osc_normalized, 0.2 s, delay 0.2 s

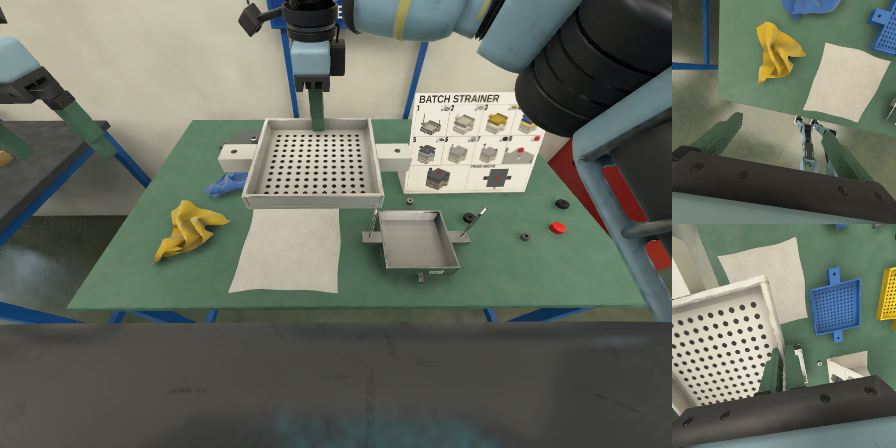R 530 30 354, 0 0 -100, 100 1 0, 6. L 422 387 376, 0 0 -100, 0 -100 0, 110. Base. Head 0 54. Camera 149 0 572, 58 0 -81, 0 -100 0

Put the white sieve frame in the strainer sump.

[0.010, -0.062, -0.025, 0.000, 0.000, 0.000, 1.00, 0.000, 0.000, 0.000, 0.000, 0.000, 0.000, -1.00, 0.000, 0.000, 0.000, 0.000, 0.000]
